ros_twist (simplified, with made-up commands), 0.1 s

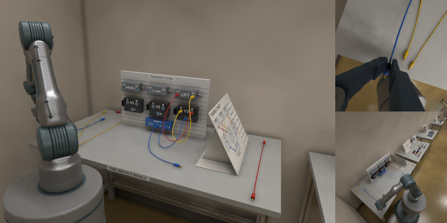R 283 348 74, 10 -30 -95, 30 -90 31, 11. Base. Camera -523 -722 593, 85 43 -31, 46 -89 3

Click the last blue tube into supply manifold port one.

twist: {linear: {x: -0.102, y: -0.025, z: 0.252}, angular: {x: 0.12, y: 0.07, z: -0.03}}
gripper: {position: 0.007}
cmd_vel: {linear: {x: 0.000, y: 0.000}, angular: {z: 0.00}}
